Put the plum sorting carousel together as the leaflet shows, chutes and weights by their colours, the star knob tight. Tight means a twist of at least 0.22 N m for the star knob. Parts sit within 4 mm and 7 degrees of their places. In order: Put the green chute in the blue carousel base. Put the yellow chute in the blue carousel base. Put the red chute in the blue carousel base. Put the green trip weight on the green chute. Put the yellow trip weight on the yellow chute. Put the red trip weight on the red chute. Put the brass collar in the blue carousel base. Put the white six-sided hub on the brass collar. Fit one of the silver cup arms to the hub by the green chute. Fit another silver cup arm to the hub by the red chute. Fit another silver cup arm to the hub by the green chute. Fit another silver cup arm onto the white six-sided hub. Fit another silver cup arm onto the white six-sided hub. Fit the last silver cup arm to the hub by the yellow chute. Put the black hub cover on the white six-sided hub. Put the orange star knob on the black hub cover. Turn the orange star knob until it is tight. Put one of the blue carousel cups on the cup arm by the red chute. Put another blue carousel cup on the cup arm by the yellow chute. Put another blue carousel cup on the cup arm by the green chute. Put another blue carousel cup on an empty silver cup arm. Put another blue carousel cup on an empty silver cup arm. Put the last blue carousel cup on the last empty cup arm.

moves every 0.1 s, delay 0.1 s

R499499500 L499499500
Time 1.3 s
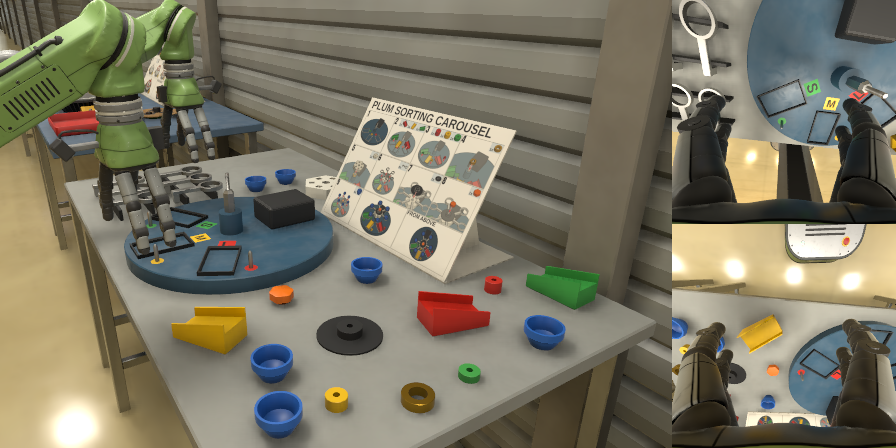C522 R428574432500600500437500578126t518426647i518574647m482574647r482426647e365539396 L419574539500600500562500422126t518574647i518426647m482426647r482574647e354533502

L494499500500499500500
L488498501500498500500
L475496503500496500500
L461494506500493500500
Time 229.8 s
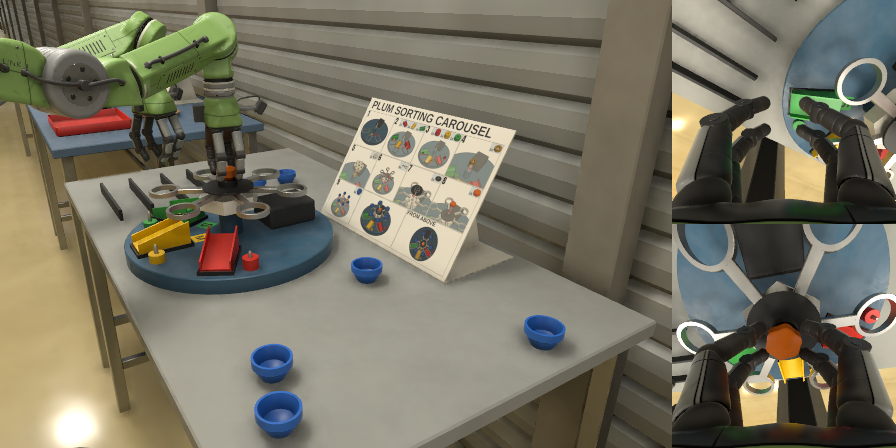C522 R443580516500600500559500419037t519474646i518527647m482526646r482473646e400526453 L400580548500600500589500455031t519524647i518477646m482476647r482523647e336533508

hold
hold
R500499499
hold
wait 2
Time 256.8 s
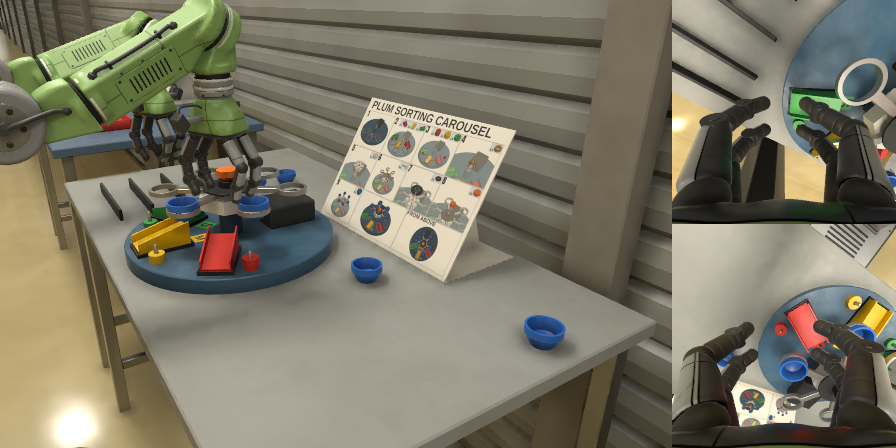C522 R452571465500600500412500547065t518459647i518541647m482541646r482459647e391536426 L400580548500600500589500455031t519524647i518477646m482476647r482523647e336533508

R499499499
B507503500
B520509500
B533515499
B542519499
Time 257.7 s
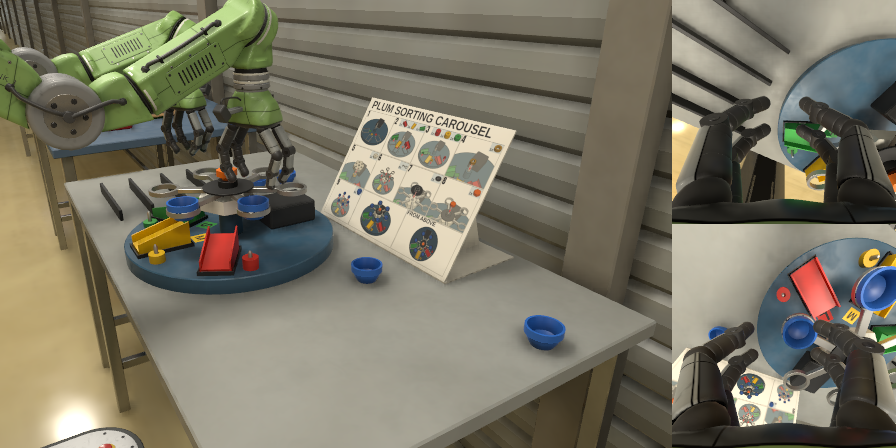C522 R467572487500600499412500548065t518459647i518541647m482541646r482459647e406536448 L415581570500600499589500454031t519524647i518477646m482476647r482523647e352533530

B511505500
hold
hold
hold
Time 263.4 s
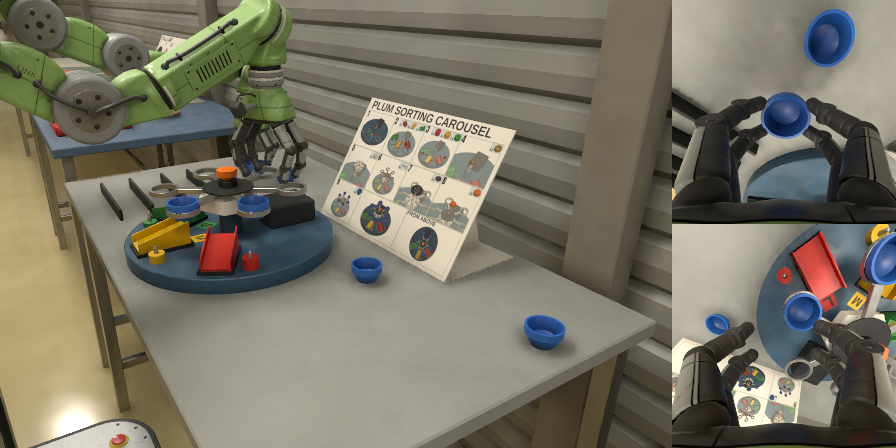C522 R469571490500600500412500548065t518459647i518541647m482541646r482459647e408536451 L444600602500600500596500472042t518531646i518473646m482473646r482531647e381530555

L487478460500484500500
L484474451499480500500
L484472448499478501500
L483472446499478501500
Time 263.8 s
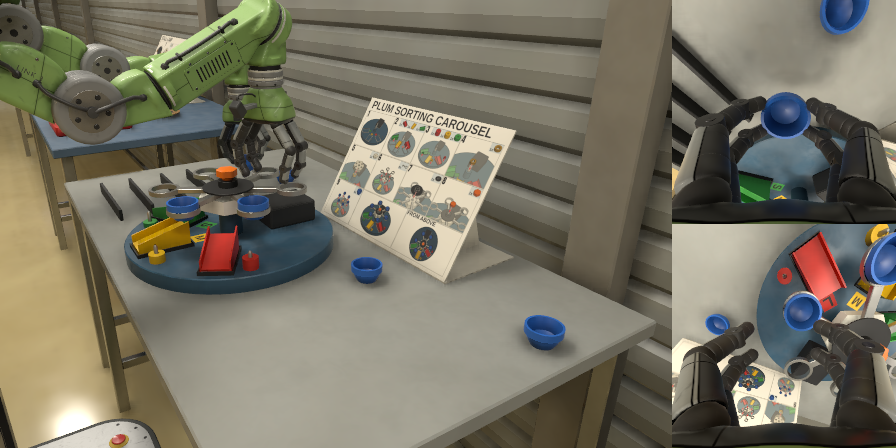C522 R469571489500600500412500548065t518459647i518541647m482541646r482459647e408536451 L438591586501600501600499495042t518531646i518473646m482473646r482530647e371535543

L484472446499478501500
L483474444499477501500
L483478444499477501500
L483487445499477501500
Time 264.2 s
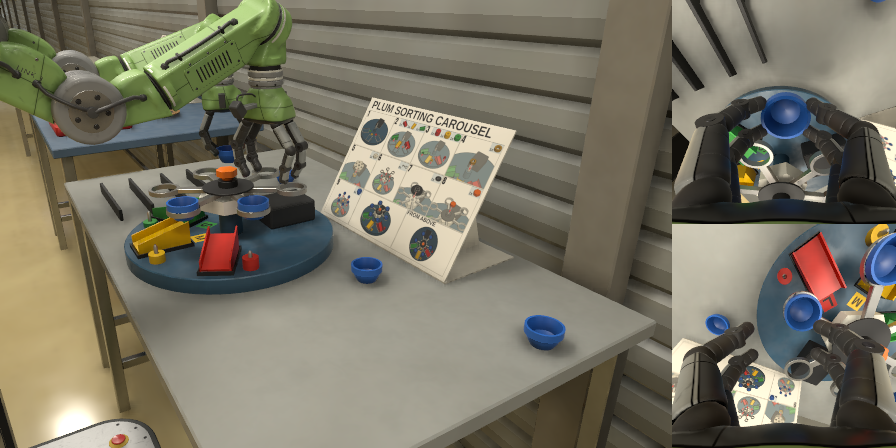C522 R469571489500600500412500548065t518459647i518541647m482541646r482459647e408536451 L432580564501600501596499527042t518531646i518473646m482473646r482530647e361536532

L484495450499479501500
L487500462499484501500
L492501475498490501500
L496501488498495501500
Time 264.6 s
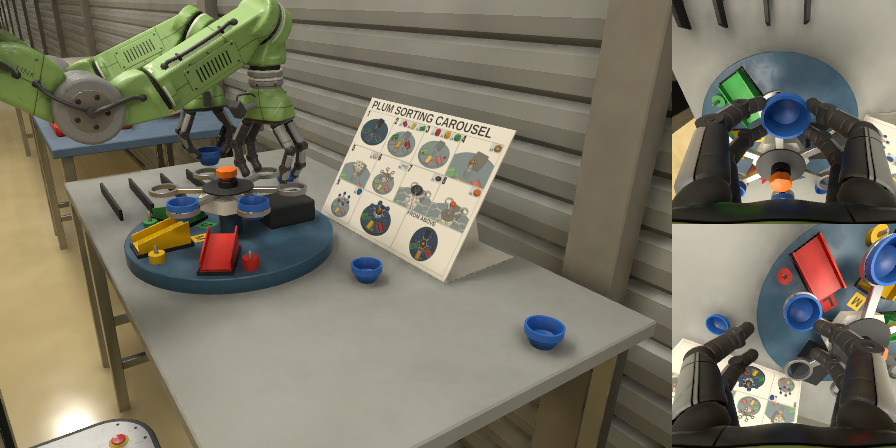C522 R469571489500600500412500548065t518459647i518541647m482541646r482459647e408536451 L426577546501600501586499551042t518531646i518473646m482473646r482530647e354538527

L498500496
hold
hold
hold
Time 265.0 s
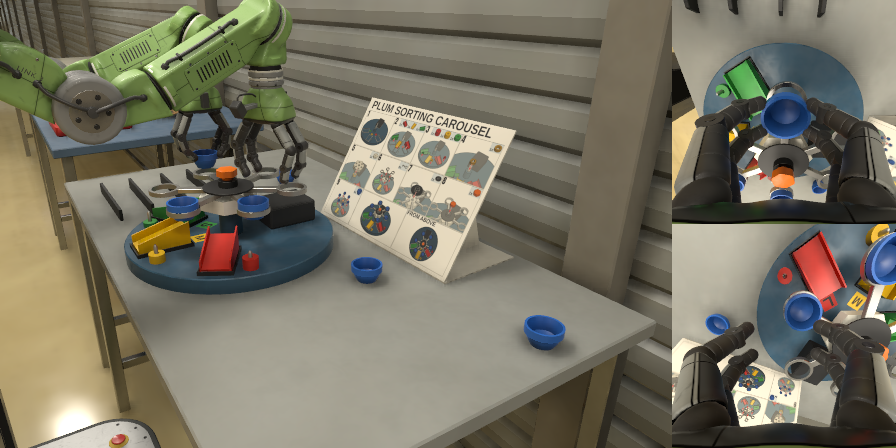C522 R469571489500600500412500548065t518459647i518541647m482541646r482459647e408536451 L426578544500600500585500553042t518531646i518473646m482473646r482530647e354538527

L499504499
L499509499
L499513500
L499515500
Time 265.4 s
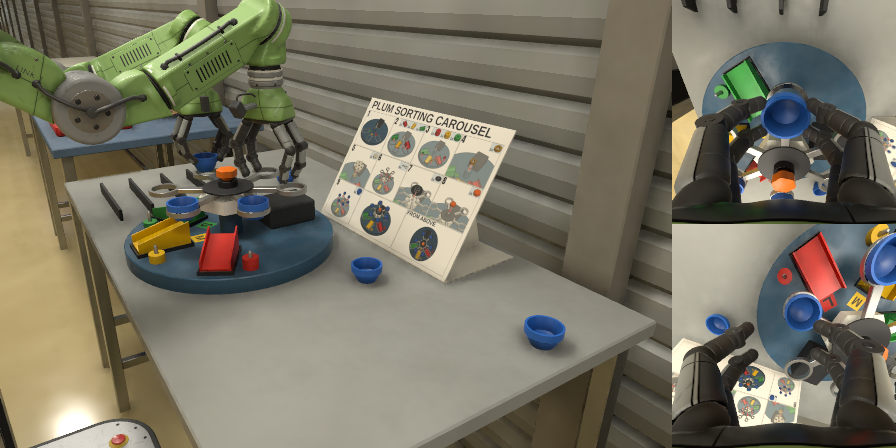C522 R469571489500600500412500548065t518459647i518541647m482541646r482459647e408536451 L426581544500600500585500553042t518531646i518473646m482473646r482530647e353540527

L499514500i500514497m500513497
L499511500
L498506499
L498502499
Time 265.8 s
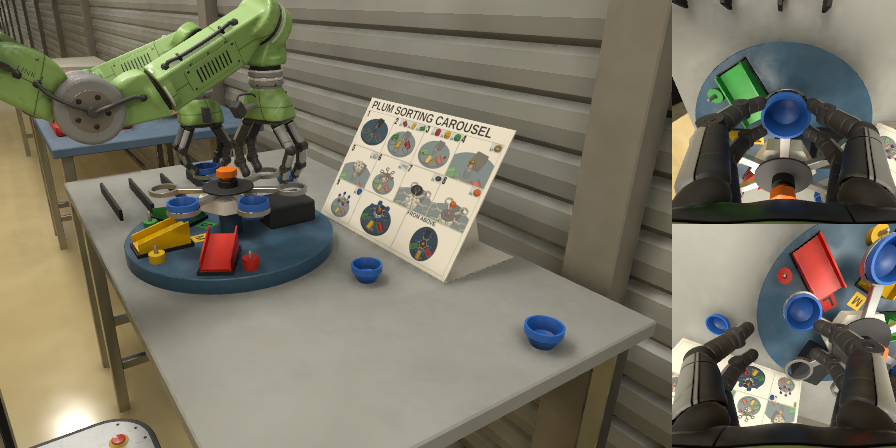C522 R469571489500600500412500548065t518459647i518541647m482541646r482459647e408536451 L426586544500600500585500553042t518531646i518473646m482473646r482530647e353542527

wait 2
Lt500495499i500510498m500510498r500486497
L499499500t500498499i500504499m500504499r500495499
Lt500501500i500499500m500499500r500501500
Lt500501500i500499500m500499500r500501500
Lt500502500i500498500m500498500r500502500
Lt500502500i500498500m500498500r500502500
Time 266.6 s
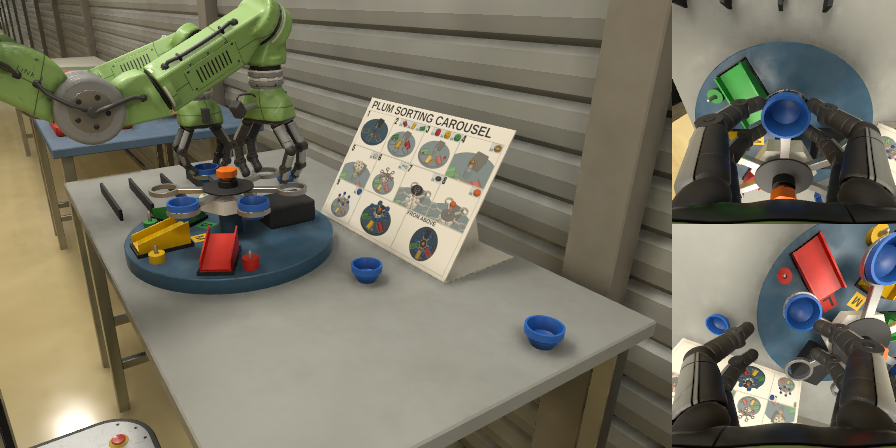C522 R469571489500600500412500548065t518459647i518541647m482541646r482459647e408536451 L425586544500600500585500553047t518534646i518471646m482471646r482533647e353542527

Lt500506500i500493500m500492500r500506500
Lt500508501i500489500m500489500r500508500
Lt500506501i500490500m500490500
hold
R502501499500501500500t500494500i500506500m500505500r500494500 L499499499
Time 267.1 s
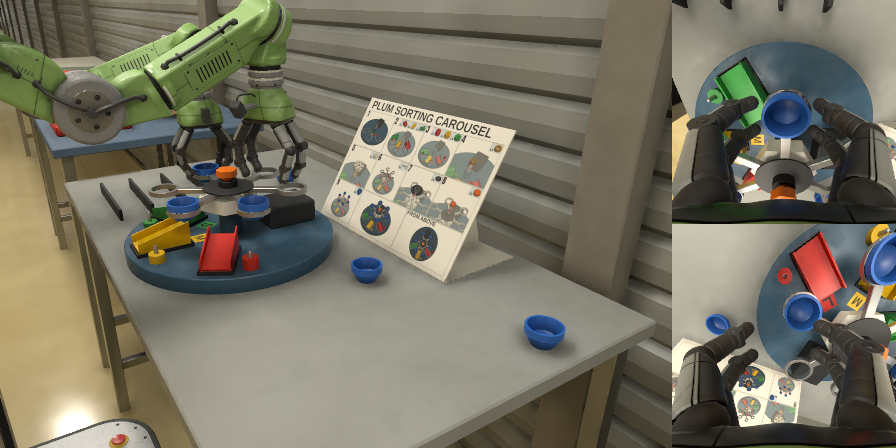C522 R469571489500600500412500548065t518459647i518541647m482541646r482459647e408536451 L425586544500600500585500553064t518541647i518461646m482461646r482540647e353542527

R508504497500503500500t500489500i500511500m500511500r500489500
R519509493500507500500t500488500i500512500m500512500r500488500 L499495500
R533516489500511500500 L499489501
R543523487500515500500 L496485507
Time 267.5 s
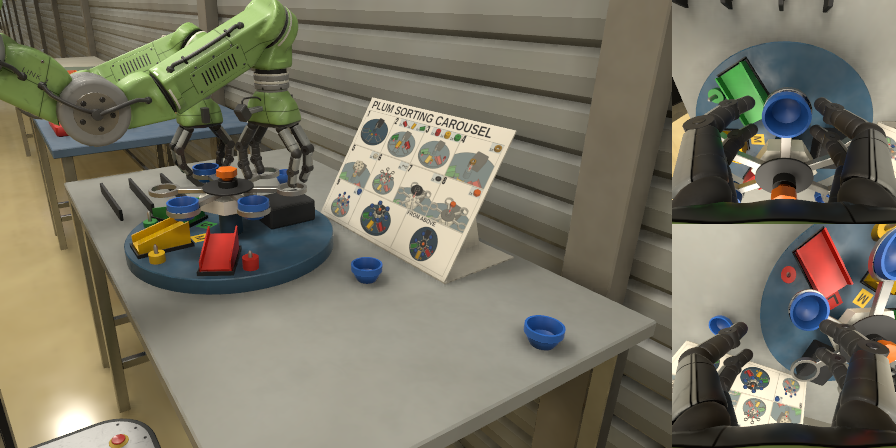C522 R475574488499600500416500553087t518448647i518551647m482551647r482449647e413538452 L425584544500600500585500553065t518541647i518460646m482460646r482541647e353541527

R547528486500516499500 L492485517
R548532485500517498500 L487489531
R547535485500517498500 L481495543
R544534486501516498500 L477499551
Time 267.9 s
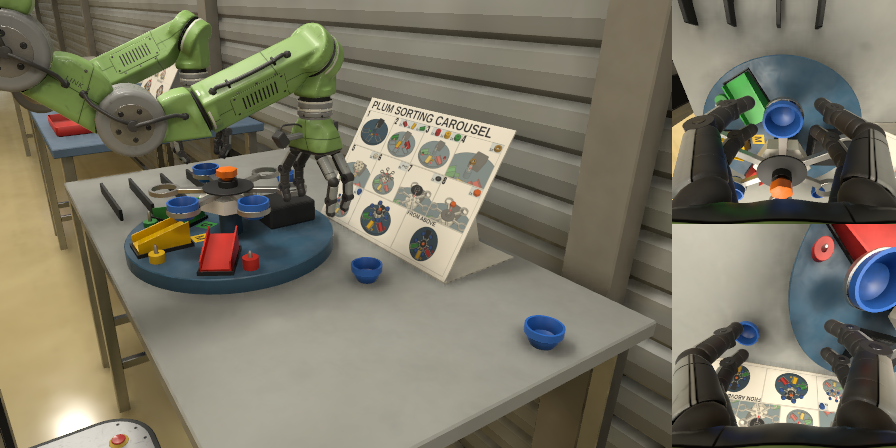C522 R495587482499600499430499571091t518446647i518553647m482553646r482447647e427541454 L422579553500600499585500553065t518541647i518460646m482460646r482541647e351539529

R541532487501514498500 L475500555
R533526489500512498500 L476500554501500500500
R523518493500508498500 L478501550
R512510496500505498500 L482500540
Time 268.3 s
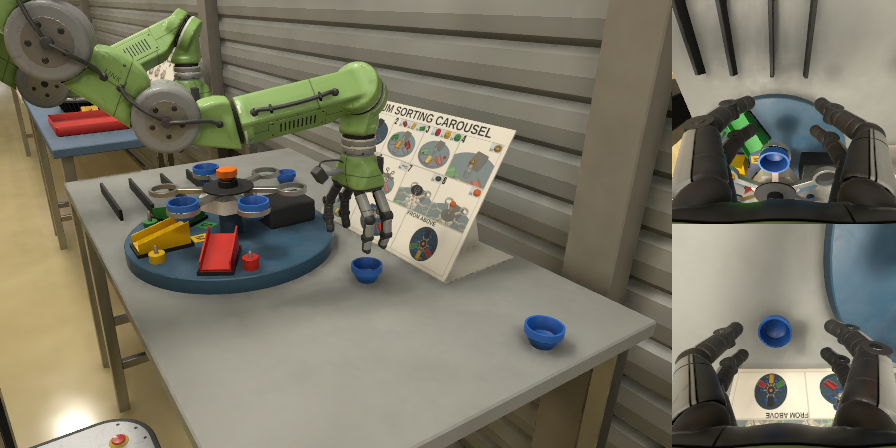C522 R510599477499600500445500583091t518446647i518553647m482553646r482447647e438538454 L412579575501600499585500553065t518541647i518460646m482460646r482541647e351537533

R504503498 L487500528
L492499515
L496499506
L499499501
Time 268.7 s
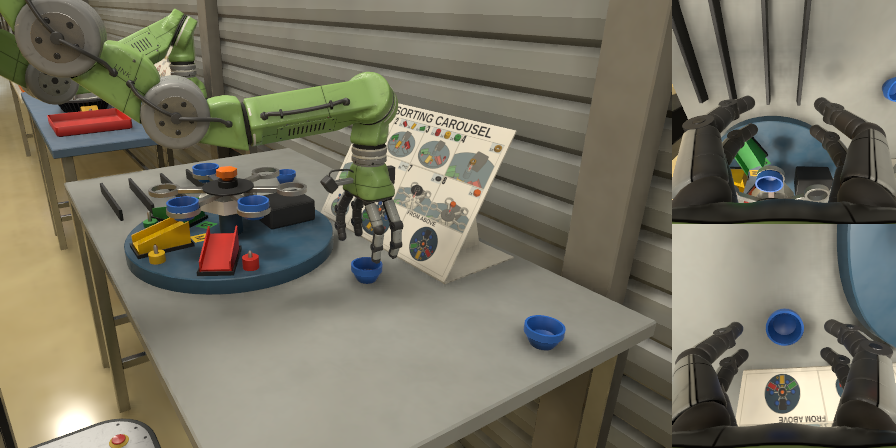C522 R513601477500600500447500585091t518446647i518553647m482553646r482447647e438538454 L408580585500600499585500553065t518541647i518460646m482460646r482541647e352537536

hold
hold
hold
hold
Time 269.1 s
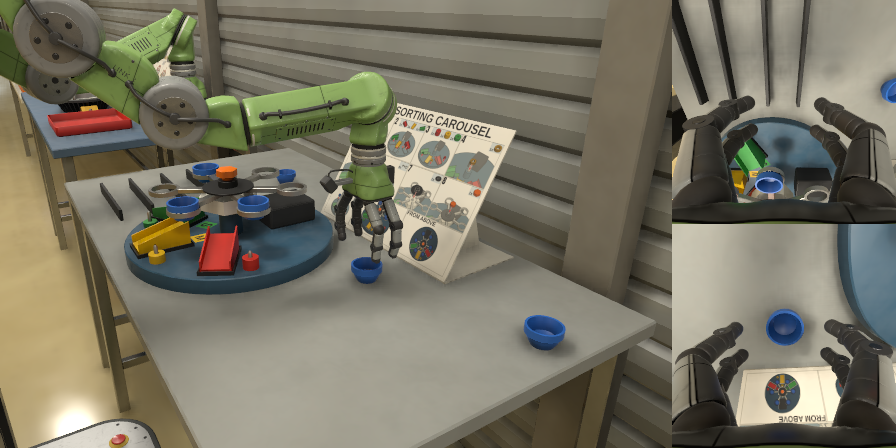C522 R513601476500600500447500585091t518446647i518553647m482553646r482447647e438538454 L408580585500600500585500553065t518541647i518460646m482460646r482541647e352537536

hold
hold
R499499500
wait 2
R499507501t500506500i500495500m500494500r500506500
R500516502t500512500i500489500m500488500r500511500
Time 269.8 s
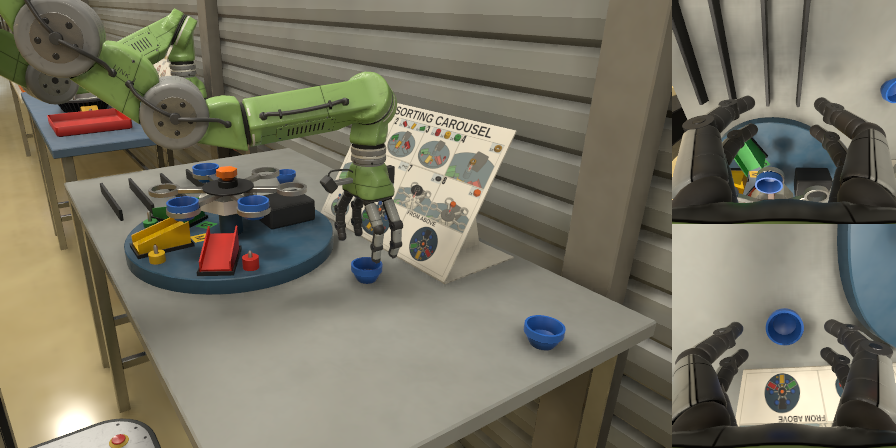C522 R513602477500600500447500585089t518447647i518553647m482553646r482447647e439538454 L408580585500600500585500553065t518541647i518460646m482460646r482541647e352537536

R500523502t500512500i500489500m500487500r500512500
R499523500i500489500m500488500r500512500
R499517500t500504500i500488500m500488500r500512500
R499510500t500503500i500488500m500488500r500512500
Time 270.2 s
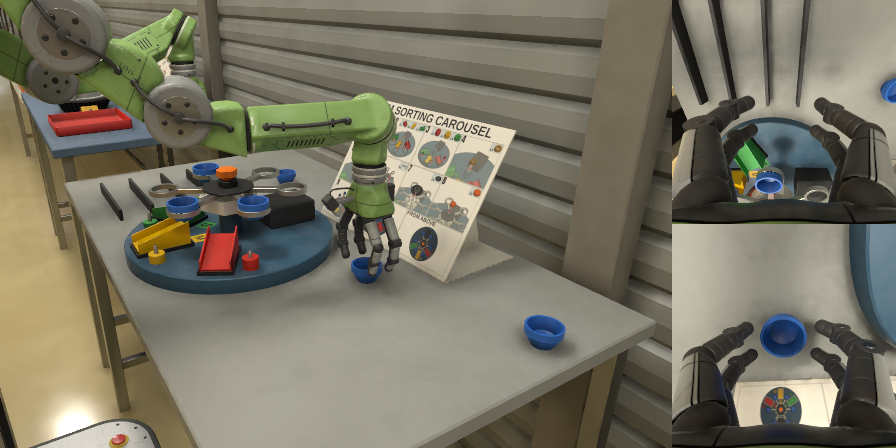C522 R513611477500600500447500585064t518459647i518539647m482538646r482462647e440538455 L408580585500600500585500553065t518541647i518460646m482460646r482541647e352537536

Rt500506500i500488500m500489500r500511500
Rt500510500i500495500m500495500r500505500
Rm500499500r500501500
Rt500502499i500494499m500495499r500506499
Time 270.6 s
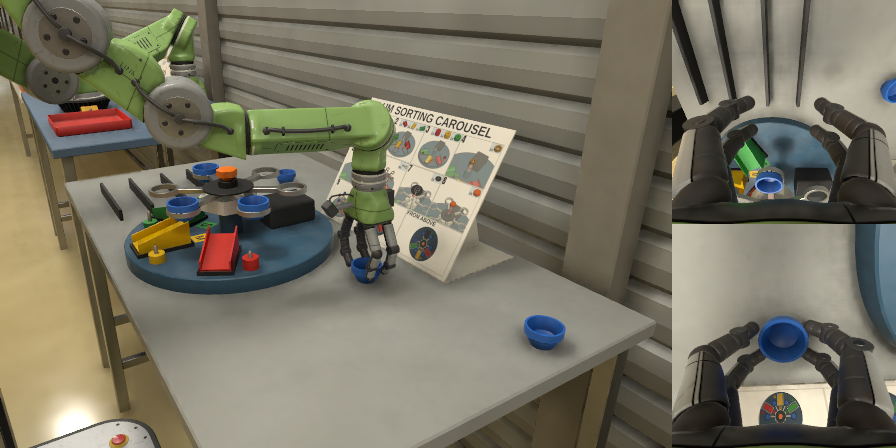C522 R513612477500600500447500585045t518468647i518530647m482529647r482470647e440538455 L408580585500600500585500553065t518541647i518460646m482460646r482541647e352537536

R499495499t500504498i500488497m500488497r500512497
R499489499t500508497i500482495m500483495r500518495
R499482500
R499476500m500487496
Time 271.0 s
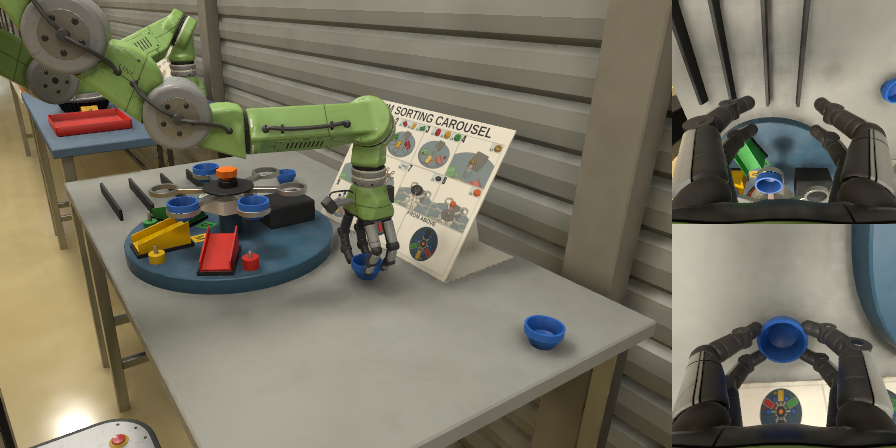C522 R513609477500600500447500585041t518469646i518527646m482525645r482472646e439538455 L408580585500600500585500553065t518541647i518460646m482460646r482541647e352537536

R499477500
R499481500
R499490499
hold
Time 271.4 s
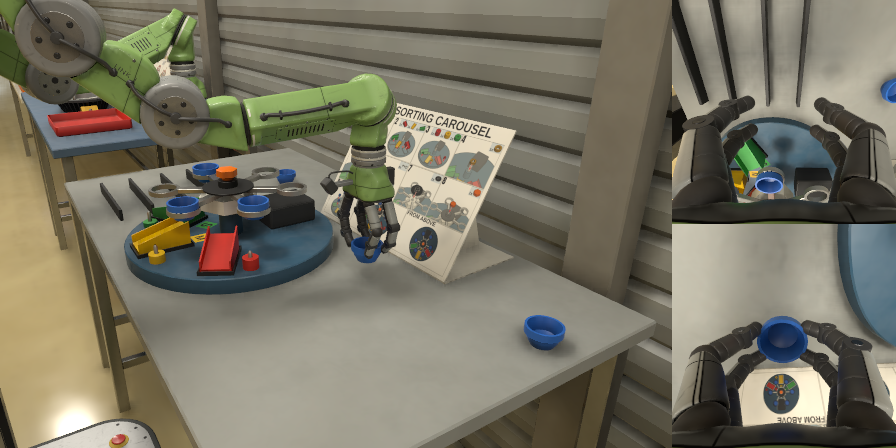C522 R513601477500600500447500585041t518469646i518527646m482525645r482472646e439538454 L408580585500600500585500553065t518541647i518460646m482460646r482541647e352537536

hold
R499499500
R498498500
R492493500500501500500
R483488501500502500500
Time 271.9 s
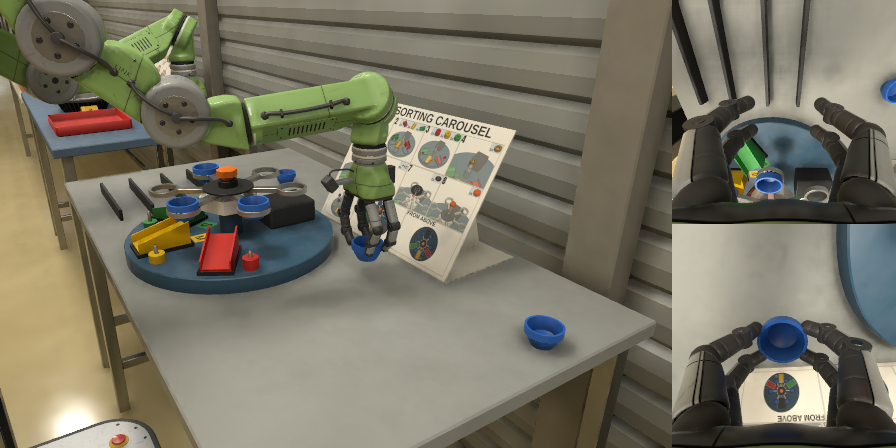C522 R513601477500600500447500585041t518469646i518527646m482525645r482472646e438538454 L408580585500600500585500553065t518541647i518460646m482460646r482541647e352537536

R469479505500504500500
R457470508500506500500
R448464511500507500500
R445462513500507501500
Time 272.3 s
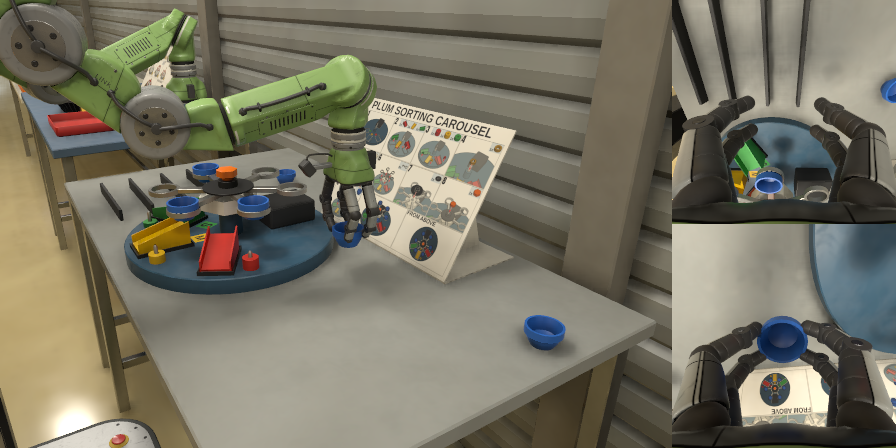C522 R499591479501600500453500588041t518469646i518527646m482525645r482472646e425543453 L408580585500600500585500553065t518541647i518460646m482460646r482541647e352537536

R445463515500508502500
R445465518500508502500
R442474520500508502500
R439484522500509502500
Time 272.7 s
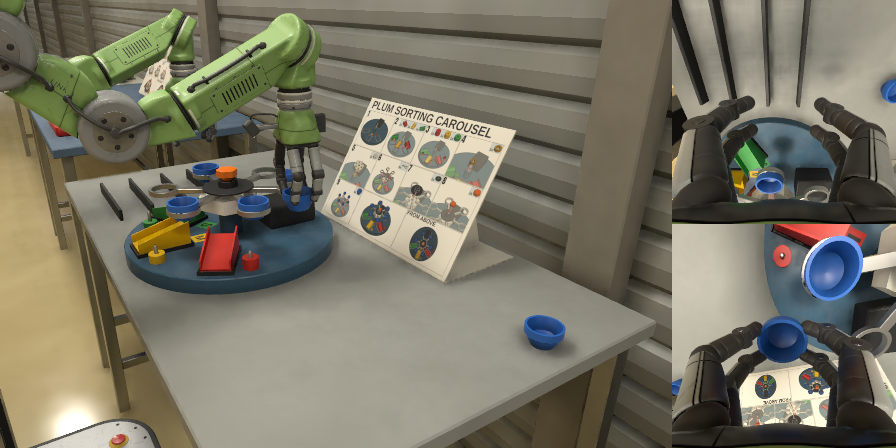C522 R476576486502600500463500593041t518469646i518526646m482525645r482472646e410541451 L408580585500600500585500553065t518541647i518460646m482460646r482541647e352537536

R436491524500509501500
R436495526500509501500
R436497527500510502500
R438498528500510502500
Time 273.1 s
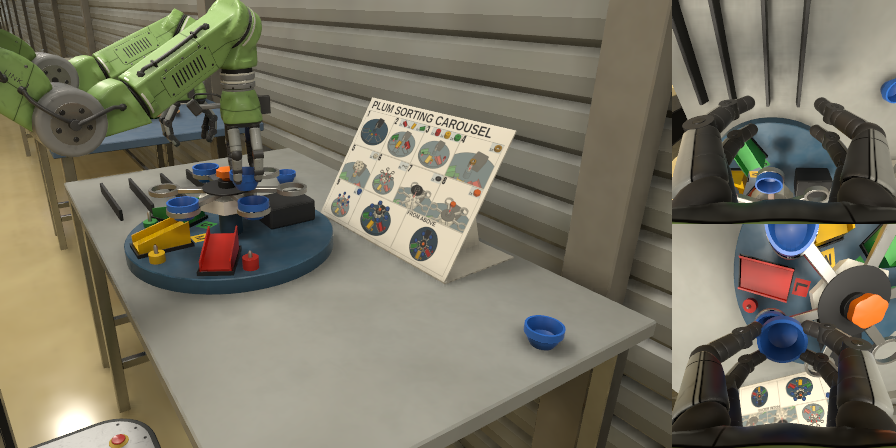C522 R451573496502600500475500597041t518469646i518526646m482525645r482472646e397539446 L408580585500600500585500553065t518541647i518460646m482460646r482541647e352537536

R439502529500509501500
R439506530500509501500
R442510528500509501500
R447512526501508501500
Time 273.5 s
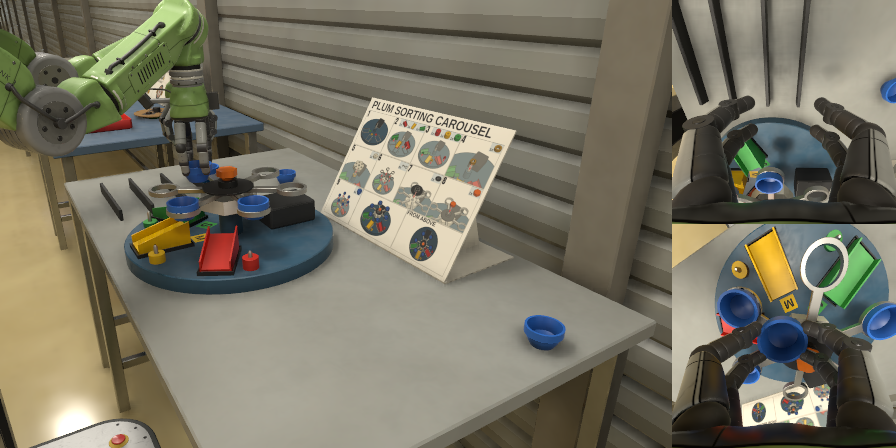C522 R426574508501600499489501599041t518469646i518526646m482525645r482472646e393540445 L408580585500600500585500553065t518541647i518460646m482460646r482541647e352537536

R460510520501506501500
R474506512501504502500
R487503505
R495501501
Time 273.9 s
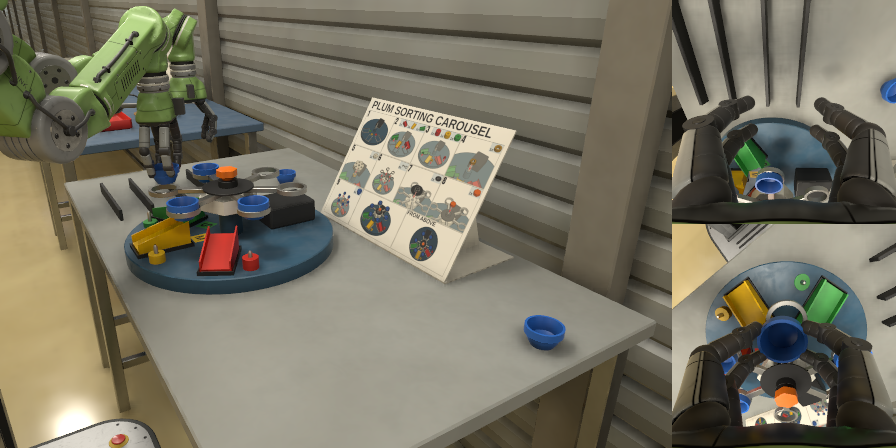C522 R411578516501600500496500600041t518470646i518526646m482525645r482472646e392543446 L408580586500600500585500553065t518541647i518460646m482460646r482541647e352537536

hold
hold
hold
hold
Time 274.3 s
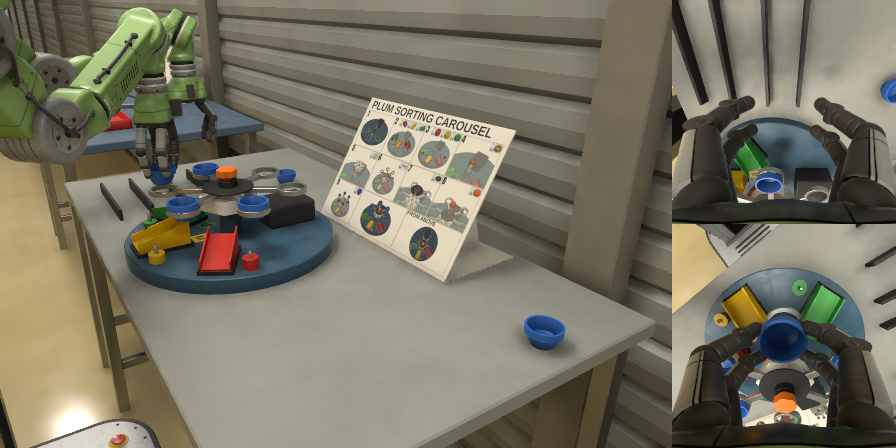C522 R411578516500600500496500600041t518470646i518526646m482525645r482472646e392543447 L408580586500600500585500553065t518541647i518460646m482460646r482541647e352537536

hold
R500500499
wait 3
R500504499
R500508499
R500513499t500506499m500488497r500518495e500505497
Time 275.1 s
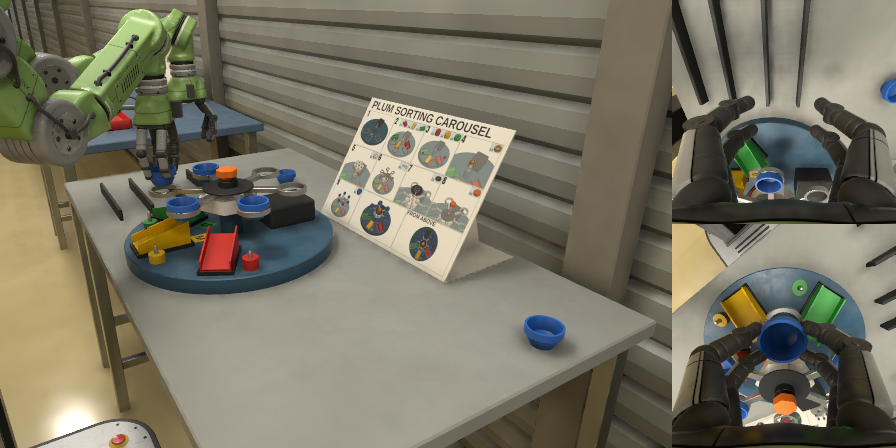C522 R411580516500600500496500600041t518470646i518526646m482525645r482472646e392545446 L408580585500600500585500553065t518541647i518460646m482460646r482541647e352537536

R500515499e499503495
R500515498e499503495
R499511499e499502497
R499506499
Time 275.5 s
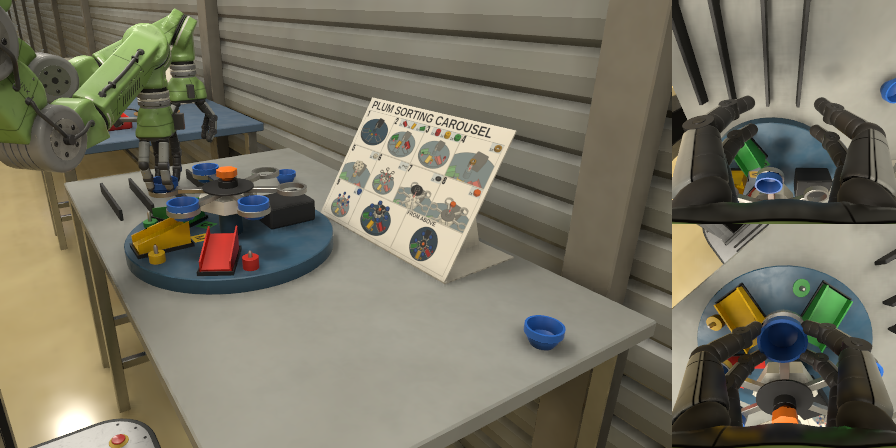C522 R411585516500600500496500600041t519470646i518526646m482525645r482472646e392546445 L408580586500600500585500553065t518541647i518460646m482460646r482541647e352537536

hold
hold
Rt500505499i500489497m500491498r500513496
Rt500502499i500496499m500497499r500505499
Rt500499500i500501500m500501500r500499500
